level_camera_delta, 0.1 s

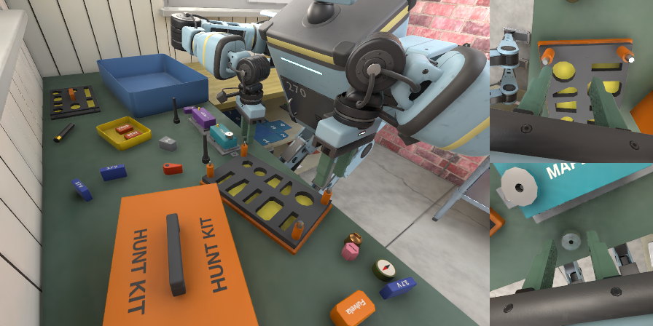R 35 391 637, 0 100 1, -39 -1 92, 37. L 187 283 336, 1 100 0, -83 0 -56, 45. Base. Camera 419, 4 62 78, 100 -7 0

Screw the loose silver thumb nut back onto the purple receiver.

R500509500499500499500 B500500500
